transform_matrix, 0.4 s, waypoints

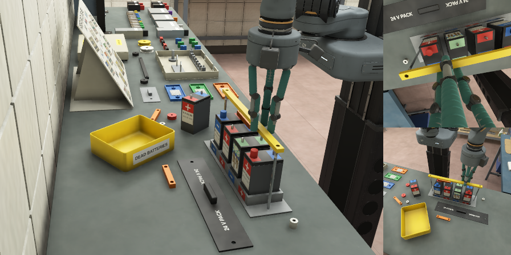R 443 400 162, 0 0 -100, 55 -84 0, 25. Camera 779 1178 561, -20 -87 -45, -98 21 4
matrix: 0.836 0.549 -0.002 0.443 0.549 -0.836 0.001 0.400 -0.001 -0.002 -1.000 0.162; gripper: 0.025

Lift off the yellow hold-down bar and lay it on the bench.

matrix: 0.836 0.549 -0.002 0.443 0.549 -0.836 -0.002 0.400 -0.003 0.000 -1.000 0.172; gripper: 0.014
